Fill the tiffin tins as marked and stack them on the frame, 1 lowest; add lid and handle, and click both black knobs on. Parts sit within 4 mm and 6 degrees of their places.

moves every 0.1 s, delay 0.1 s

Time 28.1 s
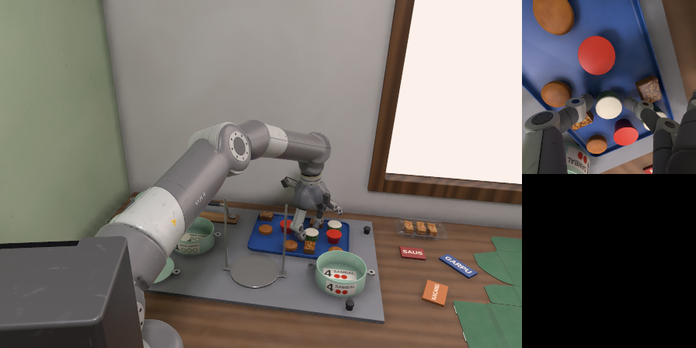C527 R540685516504600505566493575049t500463676i530625657m500535678r470625657e482585434

Rt500512500m500488500
Rt500512500m500488500
Rt500502499i500499501m500498499r500499501
Rt500502499i500498502m500497499r500498502
Rt500502499m500496499
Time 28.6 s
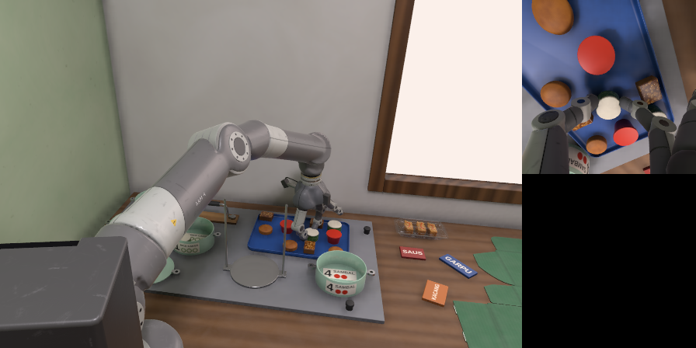C527 R540685516505600505566493575035t500470676i530624658m500527678r470624658e482585434

Ri500498502r500498502
hold
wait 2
R499488498
R495476497
R479473496499500499500
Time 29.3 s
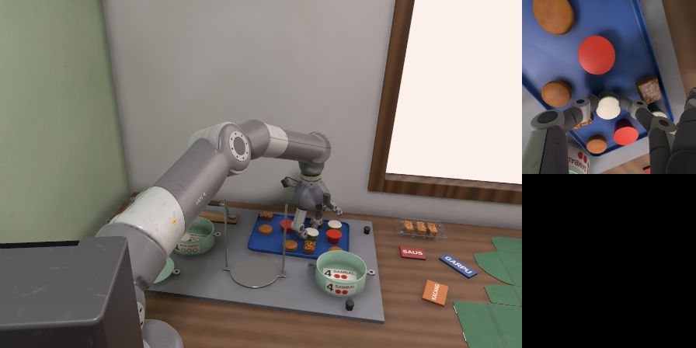C527 R540681516505600505566493575032t500471676i530622659m500526678r470622659e481581433

R460479494498499498500
R445487493498498496500
R438492492497498496500e448478504
R435494492497498496500e447484503
R435495492497497496500e449487500
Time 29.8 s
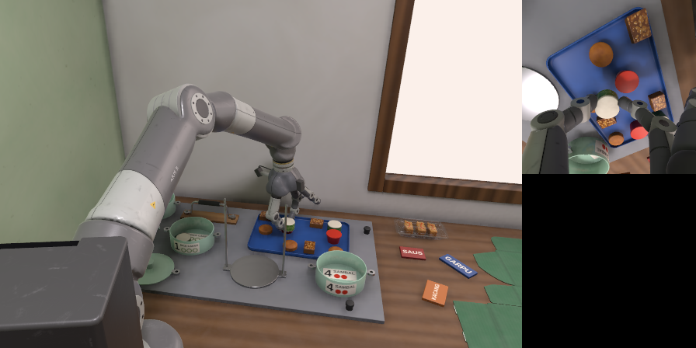C527 R515673513510599503563492577032t500471676i530622659m500526678r470622659e456562432

R435494491497497496500
R436494492497498496500
R436495492497498496500
R436495492497497496500
R438494492497498496500
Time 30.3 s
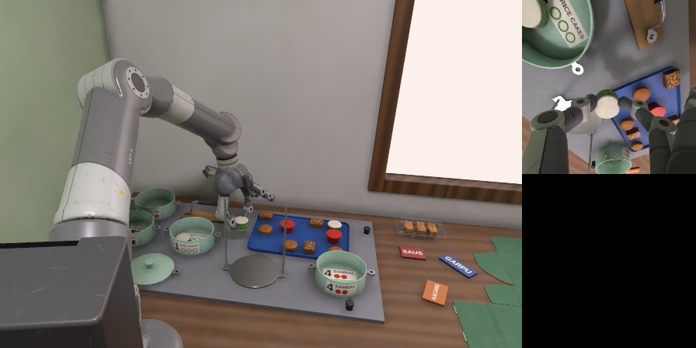C527 R476669507518598499558490581032t500471676i530622659m500526678r470622659e430552425

R444496492497498497500
R456500494498498498500
R469503495498499498500
R484503497
hold
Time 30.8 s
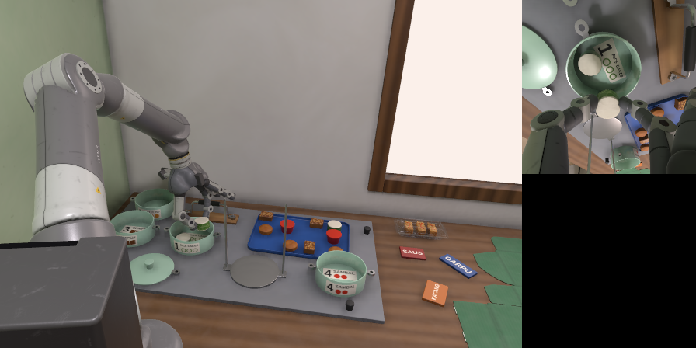C527 R455669504523597497556490582032t500471676i530622659m500525678r470622659e416552421

hold
hold
hold
R500510499497497502500
R500521498495494504500
